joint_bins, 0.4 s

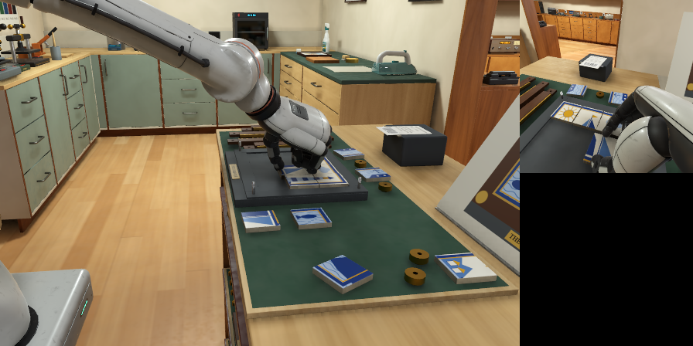R joints -15 -1 117 30 26 -10, 602 258 53, 1 51 -86, 100 0 1, 20, tips 22 38 176, 22 96 178, 9 62 100, -14 56 90, -30 56 81. Torso joints 330. Base. Camera 421 -562 346, 12 93 -36, 99 -13 1

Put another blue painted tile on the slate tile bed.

127 117 146 181 102 82 43 127 127 128 127 128 128 128 128 128 128 129 129 128 128 130 128 128 128 128
